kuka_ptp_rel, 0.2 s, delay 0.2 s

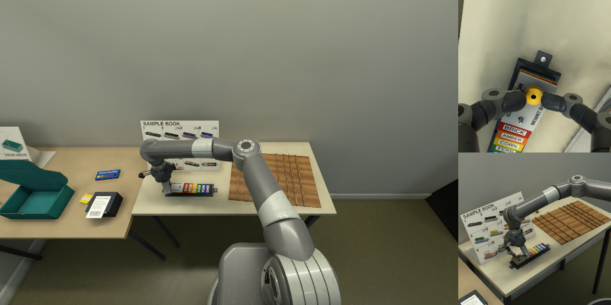R joints -8 93 83 77 120 -99 -83, 504 477 54, -2 -1 -100, 95 31 -2, 16, tips 0 -22 158, 30 116 164, 0 18 160, -30 115 165. Torso joints 880. Base. Camera 18 157 895, 65 0 -76, 1 -100 0

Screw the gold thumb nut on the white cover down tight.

PTP_REL {A1 -0.18, A2 -2.81, A3 -3.54, A4 0.71, A5 1.56, A6 4.25, A7 20.54}
GRIP(1.5)
SET_index({index_x 0.0, index_y -4.4, index_z 2.7})
SET_ring({ring_x 0.0, ring_y -5.1, ring_z 3.4})
